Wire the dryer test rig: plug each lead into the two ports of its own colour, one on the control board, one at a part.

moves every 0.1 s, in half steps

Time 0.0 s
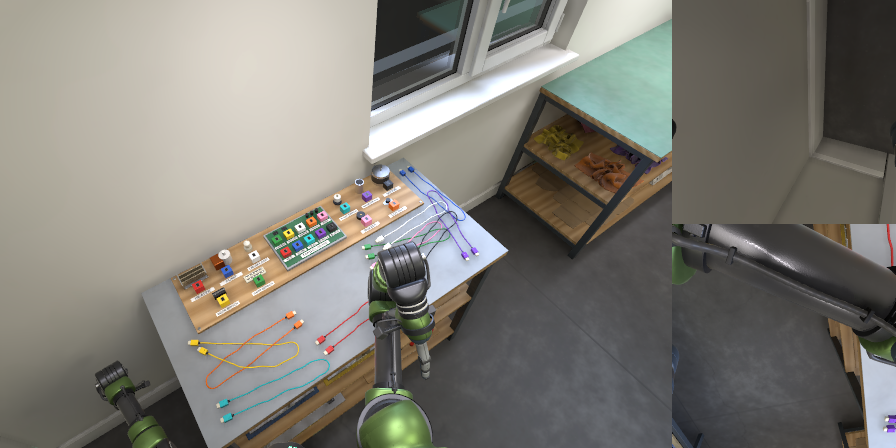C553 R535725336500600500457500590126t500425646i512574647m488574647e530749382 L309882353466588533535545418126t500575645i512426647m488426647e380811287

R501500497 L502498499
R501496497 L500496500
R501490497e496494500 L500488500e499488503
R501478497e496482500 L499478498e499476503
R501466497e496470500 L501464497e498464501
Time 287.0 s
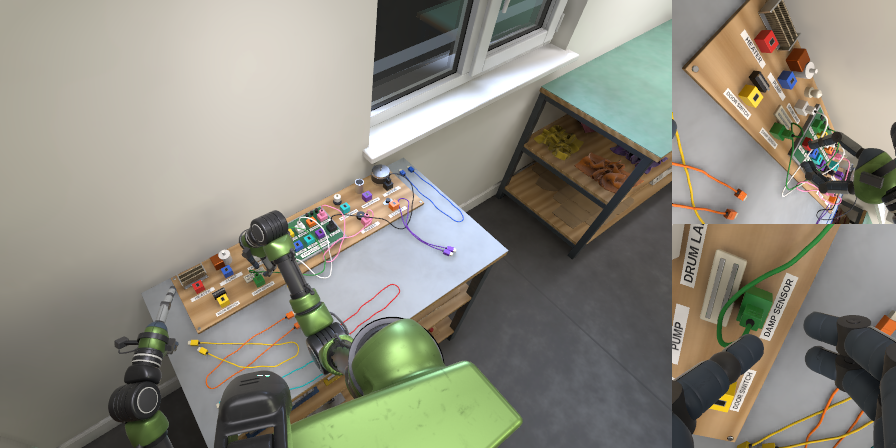C553 R440771412506600498588494453024t500479646i512520647m488520647e492759345 L392744359492562578513423563126t500576645i512426647m488426646e426775244

R540470421551506449500
R543488418552506447500
R545506417552506447500
R546524414551506445500
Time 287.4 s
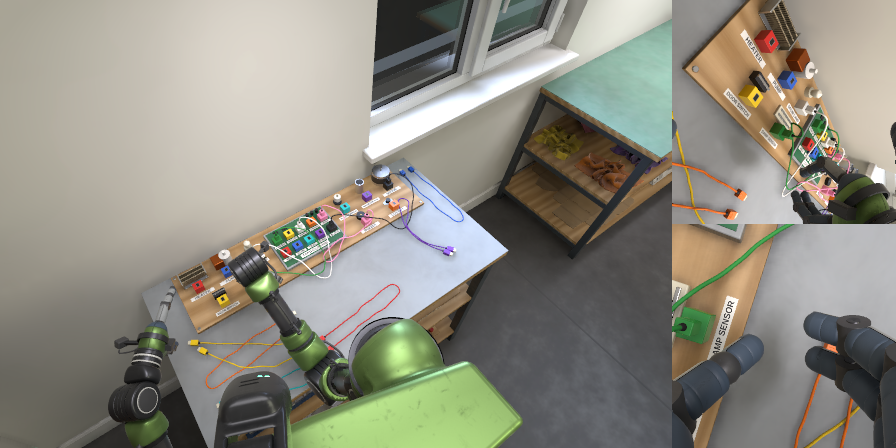C553 R447769399535590526583484446024t500479646i512520647m488520647e492766329 L392744359492562578513423563126t500576645i512426647m488426646e426775244

R545536417552506447500
R544542424552504447500
R539544437550502447500
R529540458545502454500
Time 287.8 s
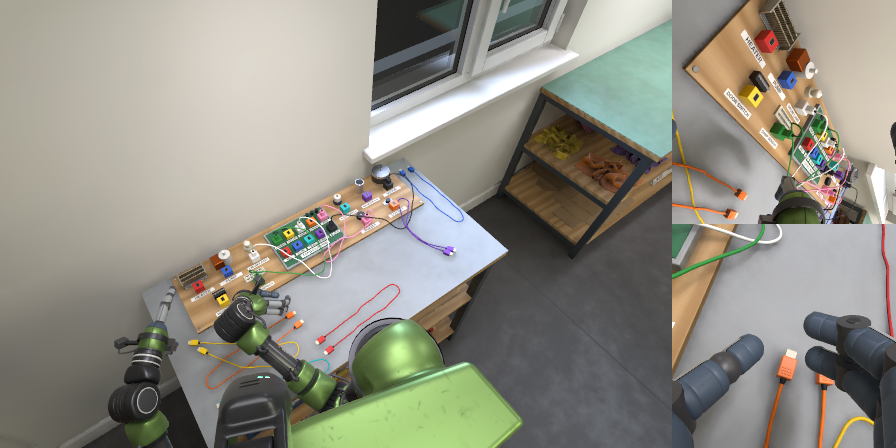C553 R455776388560564548575477438024t500479646i512520647m488520647e501773312 L392744359492562578513423563126t500576645i512426647m488426646e426775244

R517534474538500462500
R509524487529500473500
R506518493522498481500
R503510496513500490500
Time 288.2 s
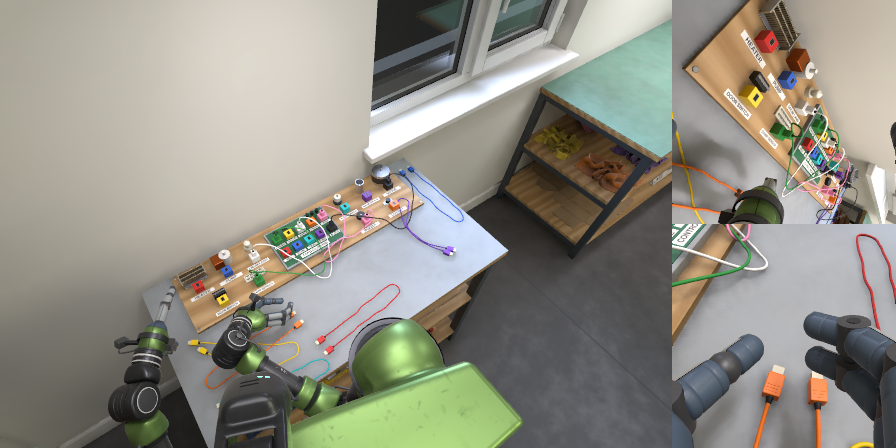C553 R457779386568545558571476434024t500479646i512520647m488520647e506774307 L392744359492562578513423563126t500576645i512426647m488426646e426775244

hold
hold
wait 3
R503500501
hold
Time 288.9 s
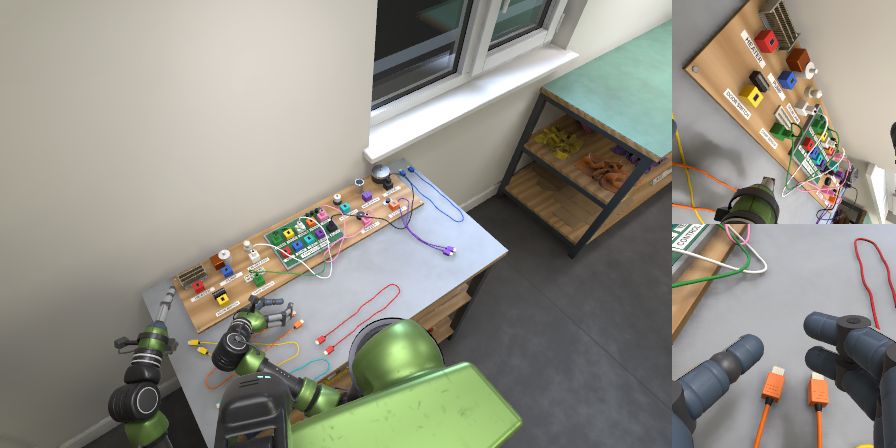C553 R457780386569543558571476434024t500479646i512520647m488520647e506774307 L392744359492562578513423563126t500576645i512426647m488426646e426775244

hold
R504500498
hold
hold
hold
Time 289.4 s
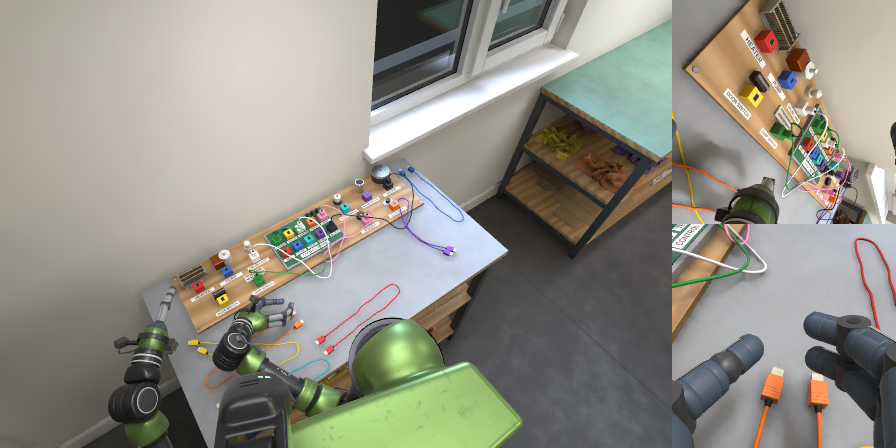C553 R457780386569543558571476434024t500479646i512520647m488520647e507774307 L392744359492562578513423563126t500576645i512426647m488426646e426775244

R502520499
R502544499499500503500
R503562501497500504500
R501566502497500504500
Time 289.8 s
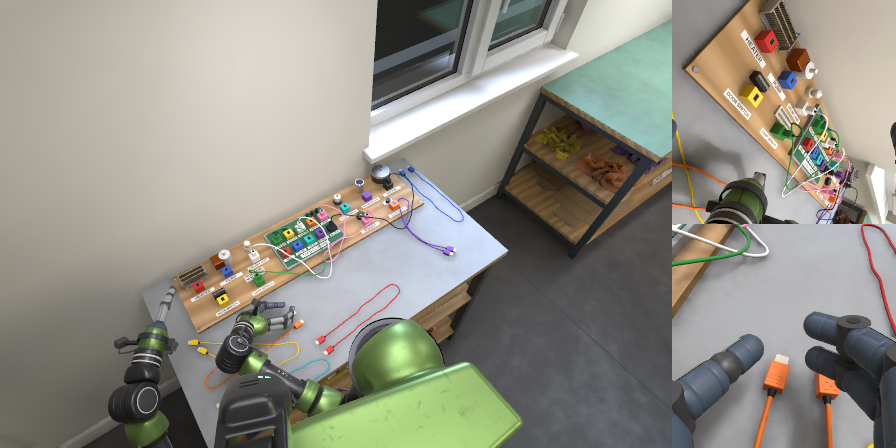C553 R457787386569544558571476434024t500479646i512520647m488520647e508775306 L392744359492562578513423563126t500576645i512426647m488426646e426775244

R503558501497500504500
R502548499
R502536499
R501526497
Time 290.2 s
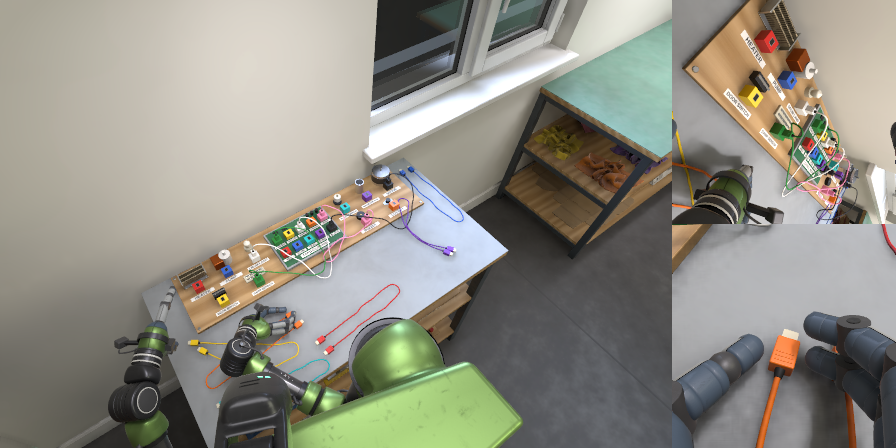C553 R457795386568545557571476434024t500479646i512520647m488520647e509775306 L392744359492562578513423563126t500576645i512426647m488426646e426775244

R501516497
R501508497
R502504499
hold
hold
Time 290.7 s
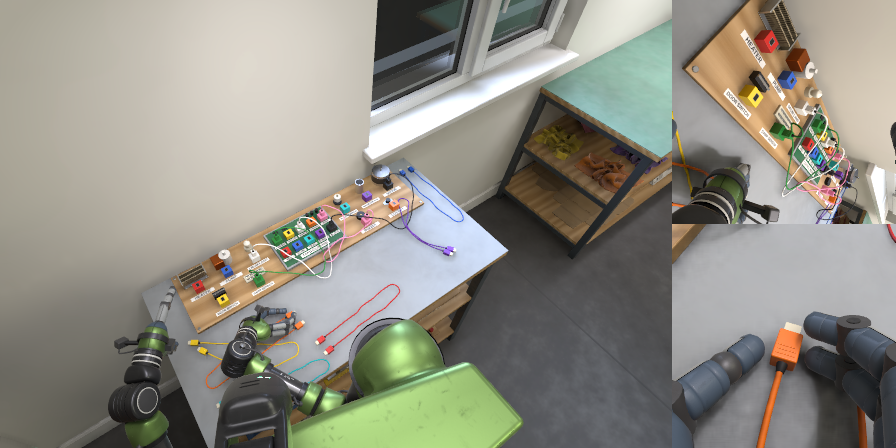C553 R457797386568545558571477434023t500479645i512520647m488520647e509775306 L392744359492562578513423563126t500576645i512426647m488426646e426775244

Rt500504500i500495500m500496500
Rm500495500
Rt500505500i500495500
Rt500505500i500494500m500494500
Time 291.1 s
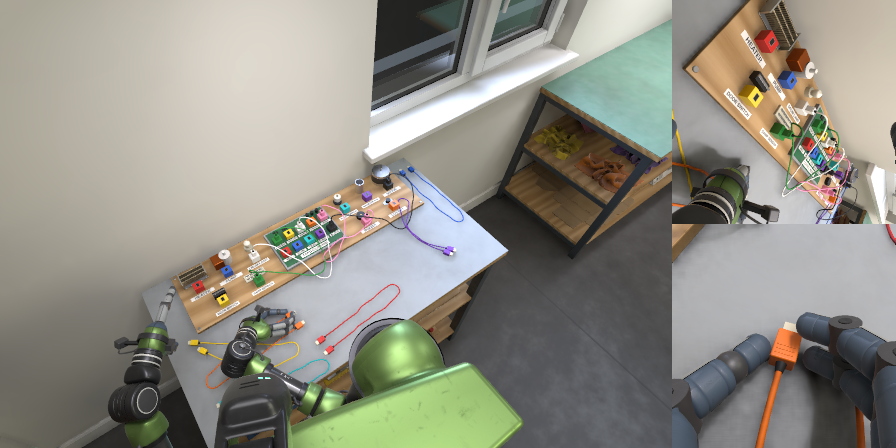C553 R457797386568545557571476434016t500484645i512515647m488519647e509775306 L392744359492562578513423563126t500576645i512426647m488426646e426775244

Rt500505500i500494500m500494500
Rt500505500i500494500m500493499
Rt500505500i500494500m500492499
Rt500505500i500494500
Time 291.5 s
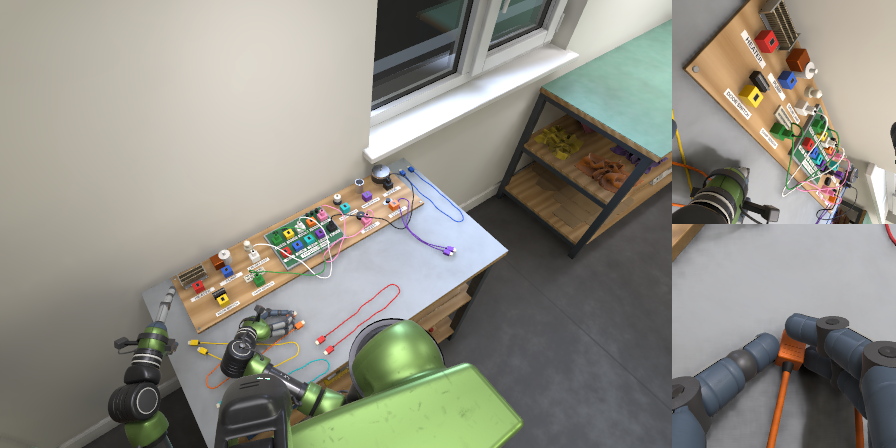C553 R457797386568545557571476434007t500489646i512509647m488518648e509775306 L392744359492562578513423563126t500576645i512426647m488426646e426775244

Rt500501500i500499500m500496499
Rt500514493i500489495m500485494
Rt500527482i500480487m500473487
Rt500534474i500473482m500464481
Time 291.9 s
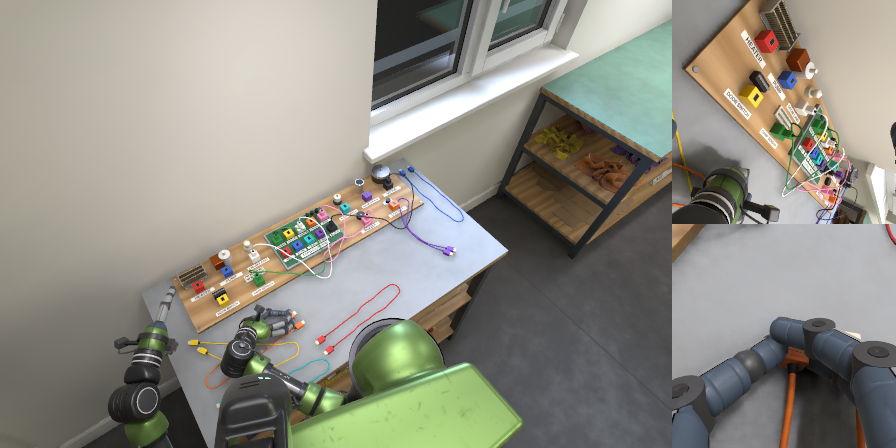C553 R457797386568545557571476434000t500495642i512500643m488518648e509775306 L392744359492562578513423563126t500576645i512426647m488426646e426775244

Rt500530478i500478486m500463480
Rt500527481i500481488m500462479
hold
Rt500526482
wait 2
R502494499496500506500
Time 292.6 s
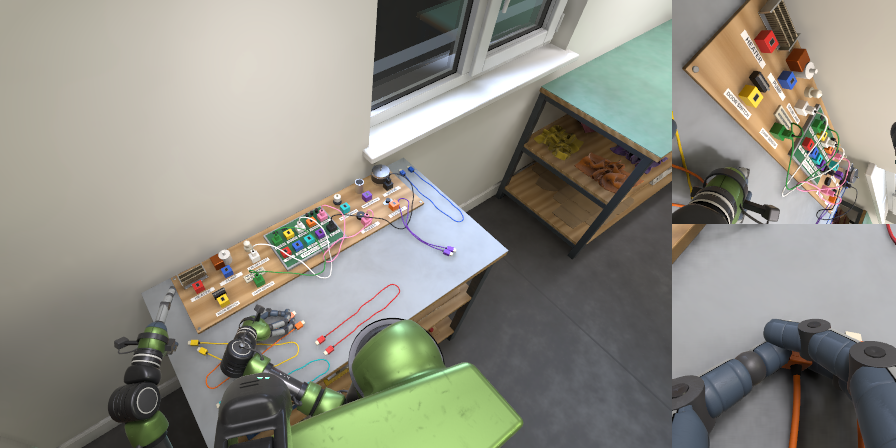C553 R457797386568545557571476434000t500496641i512497642m488519648e509775306 L392744359492562578513423563126t500576645i512426647m488426646e426775244

R502482499491500513500t500526483m500461478
R502464499483498521500
R501448497480498527500t500522487i500486491m500464481
R497440495475498532500t500517491i500490494m500469484
